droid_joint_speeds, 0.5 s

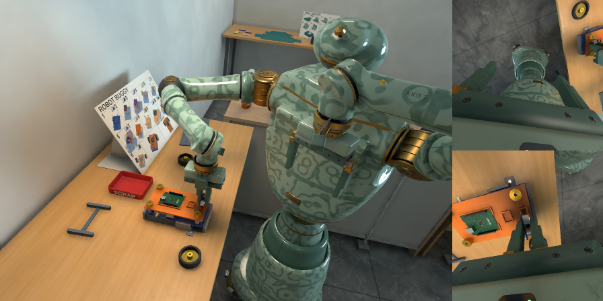R joints 93 46 -94 124 -130 103 14, 400 -170 112, 0 0 -100, -53 85 0, 13. L joints 142 33 -98 121 162 -104 117, 334 102 350, 0 0 -100, 0 -100 0, 110. Torso joints 294. Base. Camera 817 278 728, -61 -55 -57, -71 70 9

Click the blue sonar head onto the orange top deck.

[-0.03, 0.01, -0.02, 0.00, -0.02, -0.02, 0.01, 1.00, 0.00, 0.00, 0.00, 0.00, 0.00, 0.00, 0.00, 0.00, 0.000, 0.000, 0.000, 0.000]
